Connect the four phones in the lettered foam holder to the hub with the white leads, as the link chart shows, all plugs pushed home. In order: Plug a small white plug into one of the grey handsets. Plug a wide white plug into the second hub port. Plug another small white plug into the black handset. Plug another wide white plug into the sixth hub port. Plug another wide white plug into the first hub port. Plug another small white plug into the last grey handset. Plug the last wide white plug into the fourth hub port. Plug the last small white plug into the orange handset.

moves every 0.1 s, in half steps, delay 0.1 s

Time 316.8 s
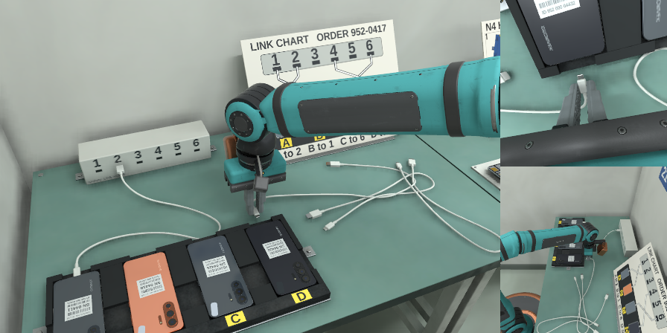C538 R500647399500600500405500468011

R509502476
R510500480
R510500488
R510498494
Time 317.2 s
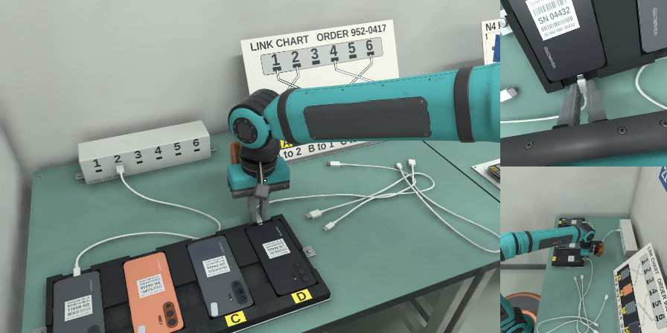C538 R501648395500600499404500473011

R511498497
R511498497
R509498496500492500500
R506498493498486499500
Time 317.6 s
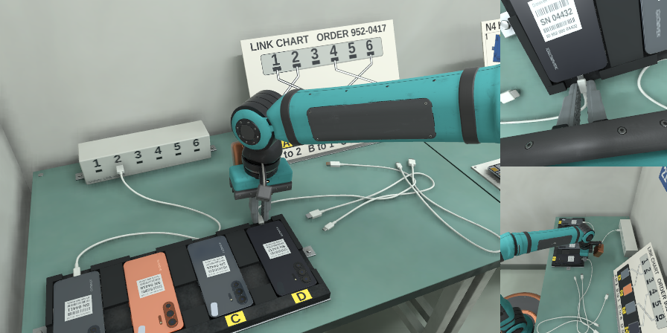C538 R502648395500600499404500474011

R502498492498484499500
R500498492498486499500
hold
R503498492
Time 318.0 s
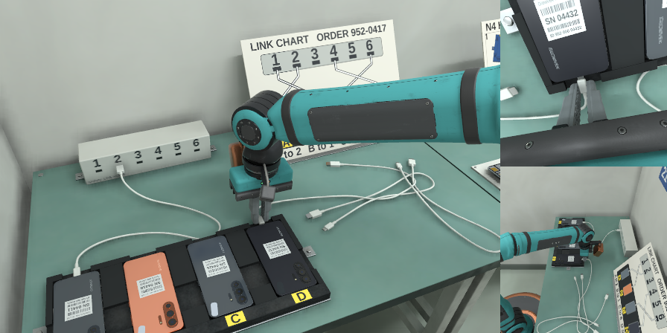C538 R502648395500600499406499467011

hold
hold
R503498491
R505498487
R506498485
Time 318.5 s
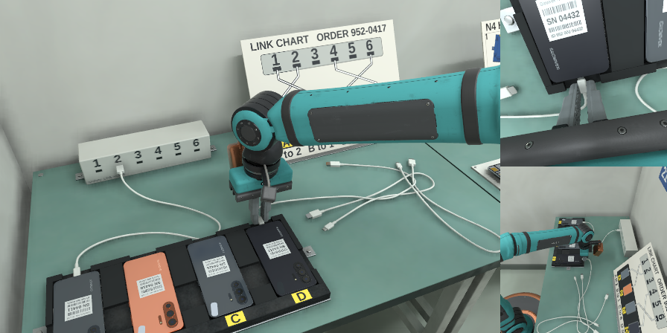C538 R502648394499600499406499465011

R506498485
hold
hold
R505498493
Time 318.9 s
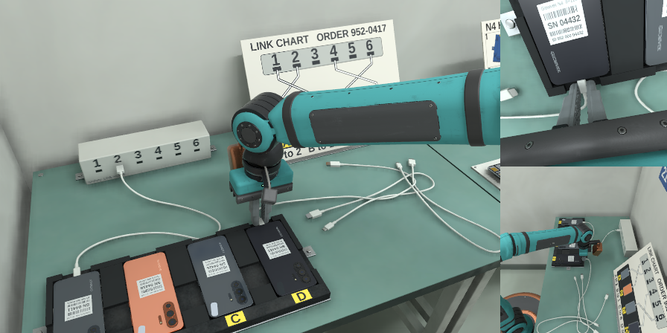C538 R502648393499600500406499465011

R503498497
R503498499
hold
hold
R501498496500500500510
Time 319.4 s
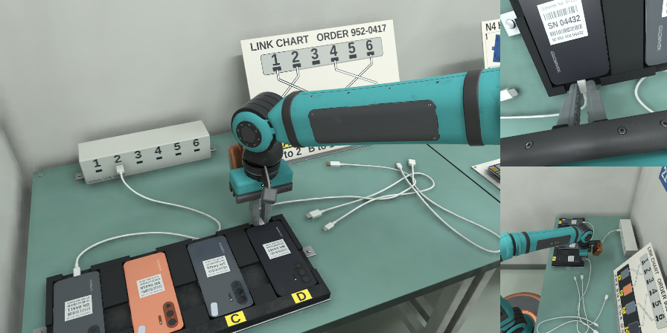C538 R502648393500600499406499465011

hold
hold
R502496501
R504482501
